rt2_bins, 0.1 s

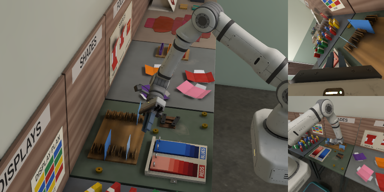R 573 0 108, 8 90 -43, 63 -38 -67, 14. Base. Camera 413 1366 1067, 11 -85 -51, -99 -16 5

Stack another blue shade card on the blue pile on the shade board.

0 140 129 130 121 119 136 223 128 128 128
